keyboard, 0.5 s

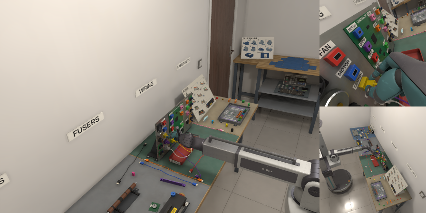R -2 944 1341, -82 41 40, 49 14 86, 0, tips 14 35 122, 16 60 122, 7 33 71, -8 29 64, -17 31 57. Base. Camera 1964, -3 47 88, 100 6 0

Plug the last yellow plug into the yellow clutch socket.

> a2 f1 w1 i1 q1 j3 thumb 0 4 -2 index 1 -4 -2
